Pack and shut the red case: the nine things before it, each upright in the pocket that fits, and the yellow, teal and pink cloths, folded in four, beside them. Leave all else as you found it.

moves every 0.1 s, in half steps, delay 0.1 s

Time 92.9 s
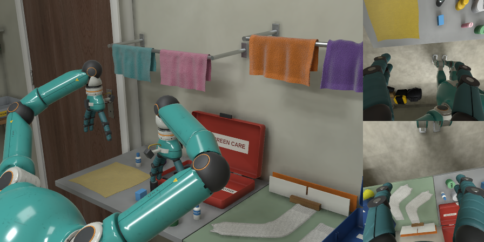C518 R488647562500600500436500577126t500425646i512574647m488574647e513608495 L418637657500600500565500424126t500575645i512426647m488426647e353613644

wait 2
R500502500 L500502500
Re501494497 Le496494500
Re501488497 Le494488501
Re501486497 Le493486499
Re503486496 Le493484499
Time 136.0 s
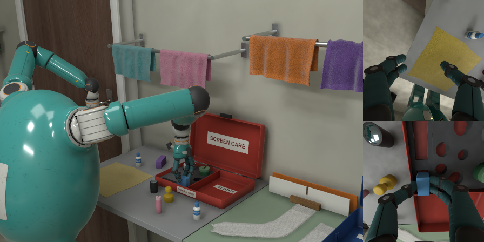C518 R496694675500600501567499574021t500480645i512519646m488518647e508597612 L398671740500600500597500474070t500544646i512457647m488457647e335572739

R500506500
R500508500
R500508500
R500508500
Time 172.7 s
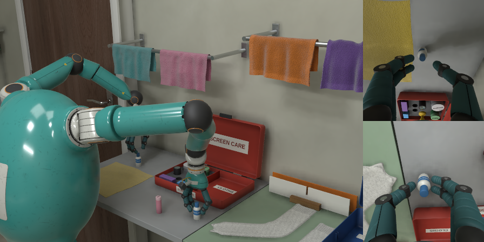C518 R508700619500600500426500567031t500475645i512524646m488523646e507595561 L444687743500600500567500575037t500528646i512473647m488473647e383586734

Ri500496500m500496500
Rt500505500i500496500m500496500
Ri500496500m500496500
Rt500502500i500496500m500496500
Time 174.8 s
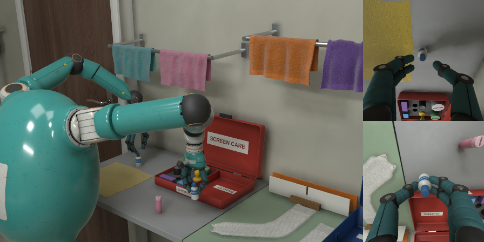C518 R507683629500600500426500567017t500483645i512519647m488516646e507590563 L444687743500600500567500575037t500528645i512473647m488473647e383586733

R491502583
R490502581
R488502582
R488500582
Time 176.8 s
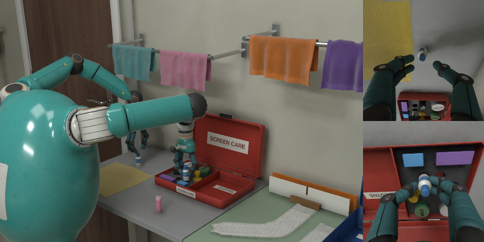C518 R499693686500600500426500567017t500483645i512518647m488516646e506604618 L444687743500600500567500575037t500528646i512473647m488473647e383586734

R500508500
R500510500
R500510500
R500510500
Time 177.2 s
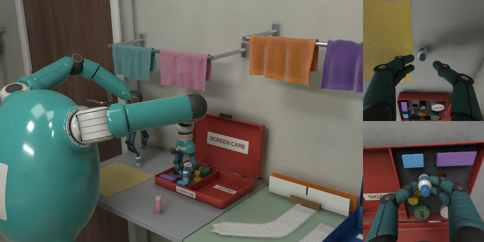C518 R499694686500600500426500567017t500483645i512518647m488516646e506605619 L444687743500600500567500575037t500528646i512473647m488473647e383586734

R500510500
R500510500
R500510500
R500508500
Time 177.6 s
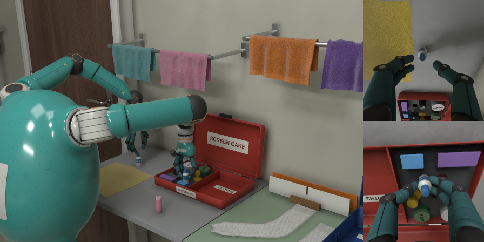C518 R499697686500600500426500567017t500483645i512518647m488516646e506606619 L444687743500600500567500575037t500528646i512473647m488473647e383586734

R500508500
R500510500
R500510500
R500508500e497498504
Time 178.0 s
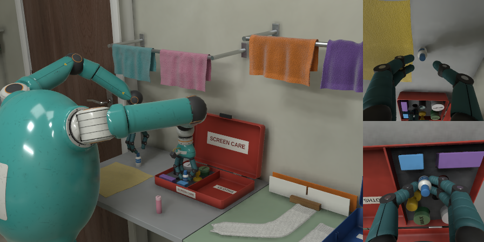C518 R499699686500600500426500567017t500483645i512518647m488516646e506607619 L444687743500600500567500575037t500528646i512473647m488473647e383586734

hold
R500498500
hold
R500500500
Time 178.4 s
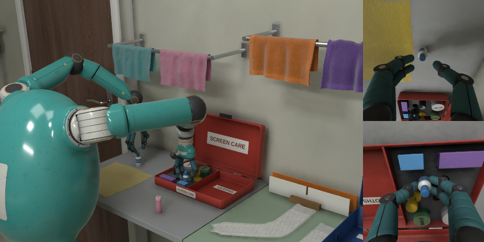C518 R499699686500600500426500567017t500483645i512518647m488516646e506607620 L444687743500600500567500575037t500528646i512473647m488473647e383586733

hold
hold
hold
Rt500504499i500495499m500497500
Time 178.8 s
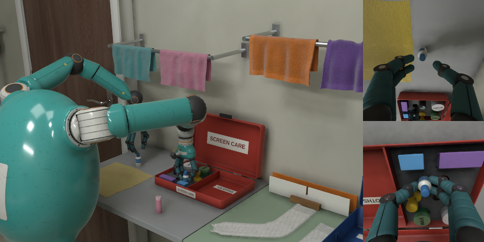C518 R499699686500600500426500567017t500483645i512518647m488516646e506607620 L444687743500600500567500575037t500528646i512473647m488473647e383586733

Rt500501500i500499500m500499500
Rt500499500i500501500m500501500
Rt500498500i500503500m500503500
Rt500497500i500503500m500504500
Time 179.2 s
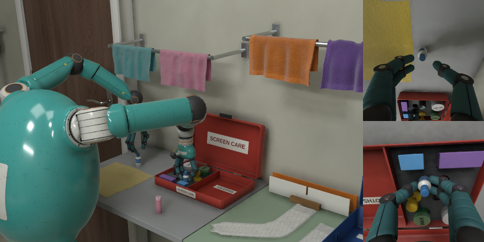C518 R499699686500600500426500567020t500481646i512519647m488517646e506607620 L444687743500600500567500575037t500528646i512473647m488473647e383586733

hold
Rt500498500m500501500
Rm500501500
Rt500499500m500501500
hold
Rt500499500
hold
R499500498m500501500
hold
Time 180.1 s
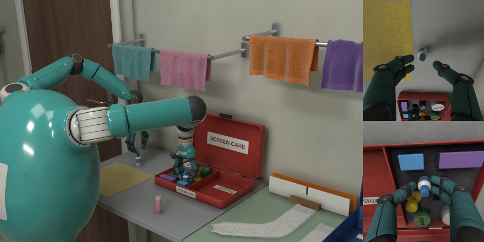C518 R499699686500600500426500567026t500478646i512522647m488521646e506607620 L444687743500600500567500575037t500528646i512473647m488473647e383586733

R500500500
R500494500
R500484500
R500466500t500499499m500501500
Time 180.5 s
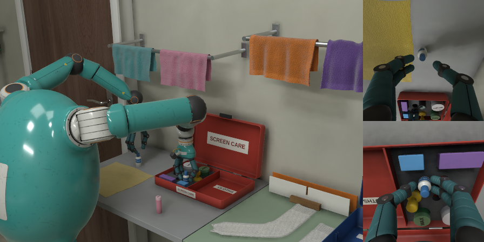C518 R499699685500600500426500567027t500478646i512522647m488522646e506607619 L444687743500600500567500575037t500528646i512473647m488473647e383586733

R500446500t500499499
R495438487t500499500i500501499
R484450463
R475470441i500501500m500501500
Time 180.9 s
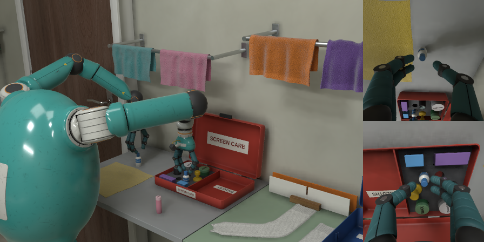C518 R499688685500600500426500567028t500477645i512522647m488522646e507601616 L444687743500600500567500575037t500528646i512473647m488473647e383586733

R470484432t500499500
R469494426
R469498426
R467500427i500501500 L500502500
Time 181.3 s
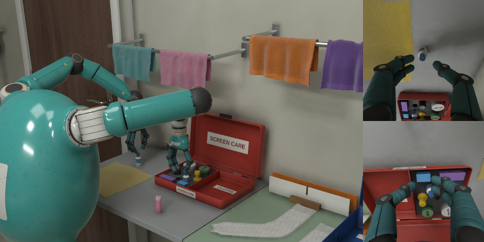C518 R494684673500600500426500567030t500476645i512523647m488523647e510596604 L444687743500600500567500575037t500528646i512473647m488473647e383586733

R467498427 L500508500
R468498424500500500500t500499500m500501500e502484445 L498516501t500499500i500501500m500501500
R467498427 L499522503
R464500429 L499526503t500498500i500502500m500502500
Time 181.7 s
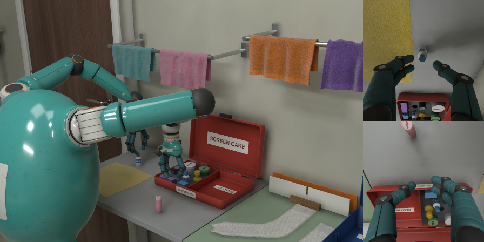C518 R486683654500600500426500567031t500475645i512524647m488523647e511593592 L444688743500600500567500575037t500528646i512473647m488473647e384587734

R462502430 L498528501t500495499i500505499m500505499
R461504432 L498526501t500499500i500502500m500502500
R462506434 L500526500t500499500
R469510448 L500524500
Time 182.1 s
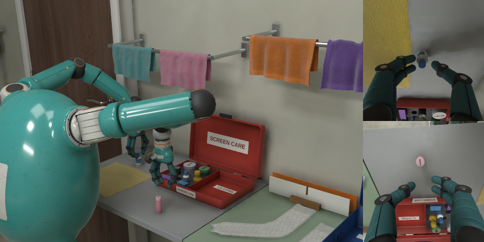C518 R478684639500600501426500567032t500475645i512524647m488524647e511592581 L444694744500600500567500575031t500525645i512477646m488477646e385591734

R482518473 L500520500
R494520492 L501514502
hold
R500502500 L500500500
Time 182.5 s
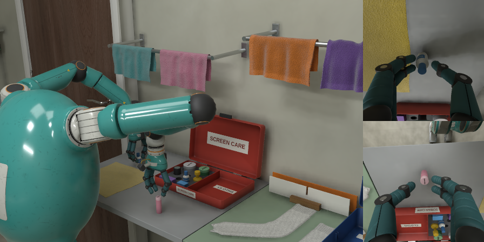C518 R473687632500600500426500567032t500475645i512524647m488524647e511594577 L444699744500600500567500575031t500525645i512476647m488476647e386594734

hold
hold
hold
Lt500497500i500504500m500504500
Lt500495500i500505500m500505500
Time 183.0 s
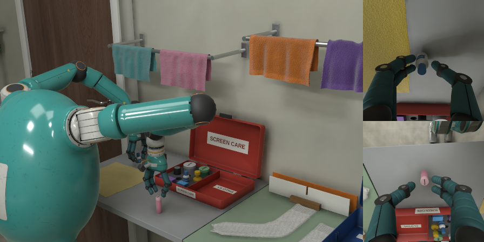C518 R473687631500600500426500567032t500475645i512524647m488524647e511594577 L444699744500600500567500575031t500525645i512476647m488476647e386594734

Li500506500m500506500
Lt500496500i500506500m500506500
Lt500496500i500506500m500506500
Lt500501500i500501500m500506500
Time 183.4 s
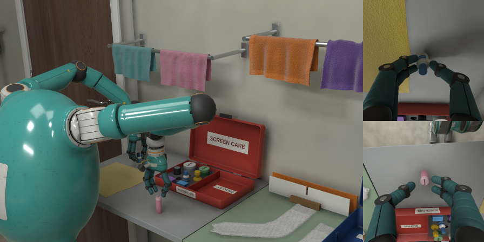C518 R473687631500600500426500567032t500475645i512524647m488524647e511594577 L444699744500600500567500575022t500520645i512481647m488481647e386594734

Lt500499500i500502500m500501500
Lt500496499i500504499m500502499
Lt500492498i500506498m500503498
Lm500504498
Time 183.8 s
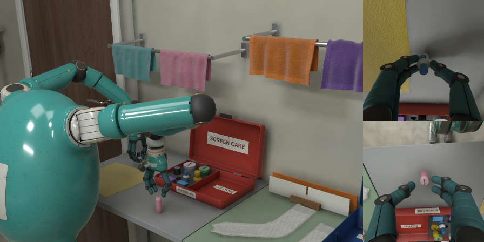C518 R473687632500600500426500567032t500475645i512524647m488524647e511594577 L444698744500600500567500575020t500521646i512483647m488485647e386594734

Lt500493498i500506498m500505499
Lm500505499
Lt500493498i500507498
Lm500505498
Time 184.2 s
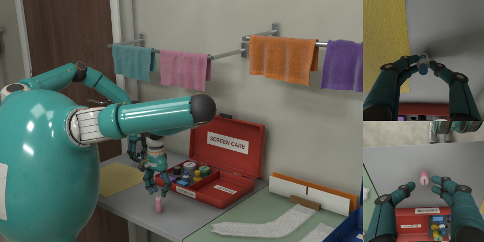C518 R473687632500600500426500567032t500475645i512524647m488524647e511594577 L444699744500600500567500575018t500519646i512484647m488485647e386594734

Lt500492497
hold
hold
L500488500
L500474500i500507497
